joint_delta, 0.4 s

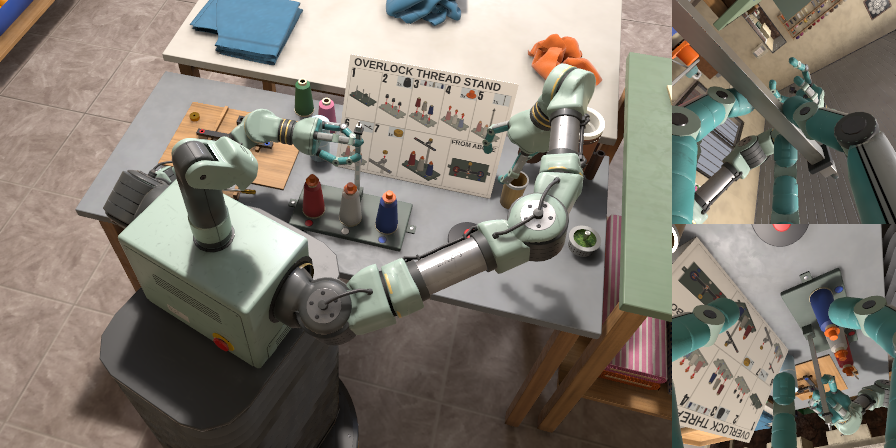R joints 110 43 -98 63 -105 122 20, 568 -312 304, -5 29 -96, -78 59 22, 67, tips 0 -41 147, 36 21 147, -36 21 147. L joints 30 31 -28 110 -95 49 25, 518 22 211, 33 -94 -1, 94 32 13, 25, tips 0 8 148, 22 -18 149, -23 -12 148. Torso joints 287. Base. Camera -373 -507 1321, 49 32 -81, 54 -84 -1

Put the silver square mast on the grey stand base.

R499498499496500500498500t500500500i500500500m500500500 L488496500486513500470485t500486494i499509499m504512496 B500500500
